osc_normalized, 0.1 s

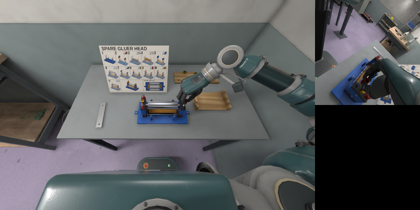R 386 -140 189, -1 2 -100, -25 97 2, 8, tips 16 37 123, 23 60 125, 6 60 124, -10 42 56, -22 41 51. Base. Head 0 60. Camera 120 -4 603, 50 0 -86, 0 -100 0

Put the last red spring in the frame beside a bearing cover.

[0.003, -0.001, -0.016, 0.000, 0.000, 0.000, 1.00, 0.000, 0.000, 0.000, 0.000, 0.000, 0.000, 0.000, 0.000, 0.000, 0.000, 0.000, 0.000, 0.000, 0.000, 0.000, 0.000, 0.000, 0.000, 0.000, 0.000]
